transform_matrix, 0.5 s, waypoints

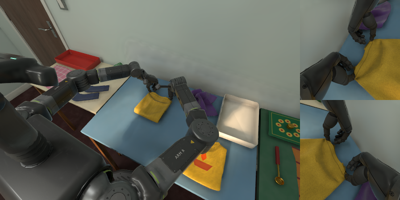R 658 -78 35, -3 -2 -100, 85 53 -4, 16, tips 15 31 124, 21 63 125, 4 63 125, -13 63 122, -27 65 110. L 658 61 35, -4 2 -100, -84 54 4, 16, tips 15 -32 125, 21 -62 125, 4 -62 126, -13 -63 122, -28 -65 109. Base. Camera 58 -317 725, 55 37 -74, 51 -86 -5
right matrix: -0.529 0.848 -0.031 0.658 0.849 0.528 -0.019 -0.078 0.000 -0.036 -0.999 0.035; gripper: 0.016; thumb: 0.015 0.031 0.124; index: 0.021 0.063 0.125; middle: 0.004 0.063 0.125; ring: -0.013 0.063 0.122; little: -0.027 0.065 0.110
left matrix: -0.538 -0.842 -0.038 0.658 -0.843 0.538 0.018 0.061 0.005 0.042 -0.999 0.035; gripper: 0.016; thumb: 0.015 -0.032 0.125; index: 0.021 -0.062 0.125; middle: 0.004 -0.062 0.126; ring: -0.013 -0.063 0.122; little: -0.028 -0.065 0.109
base: 0.000 0.000 0.000

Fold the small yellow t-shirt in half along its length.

right matrix: -0.528 0.849 0.003 0.670 0.849 0.528 -0.001 -0.078 -0.002 0.002 -1.000 0.044; thumb: 0.015 0.032 0.124; ring: -0.013 0.062 0.122; little: -0.028 0.065 0.110
left matrix: -0.538 -0.843 -0.007 0.670 -0.843 0.538 0.000 0.061 0.004 0.006 -1.000 0.044; thumb: 0.015 -0.031 0.125; index: 0.021 -0.063 0.125; middle: 0.004 -0.063 0.125; ring: -0.013 -0.062 0.121
